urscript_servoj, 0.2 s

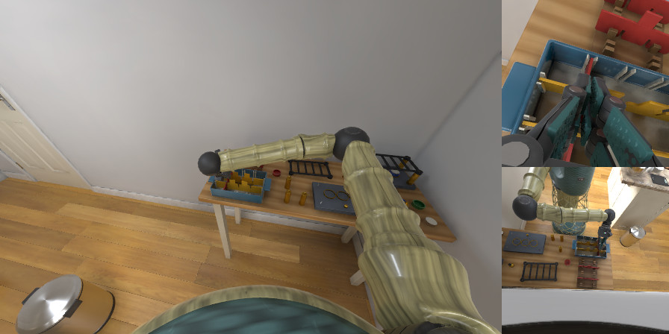R joints 91 25 81 112 50 95 109, 750 11 83, 59 -23 -77, -35 -94 1, 3. Torso joints 584. Camera 134 -13 642, 75 -11 -65, -15 -99 0
servoj([1.5871, 0.4363, 1.4088, 1.9631, 0.8735, 1.6595, 1.8979])
rq_move(249)
set_torso([0.584])

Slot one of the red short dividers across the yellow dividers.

servoj([1.5888, 0.4373, 1.4095, 1.9645, 0.8749, 1.6597, 1.8981])
rq_move(215)
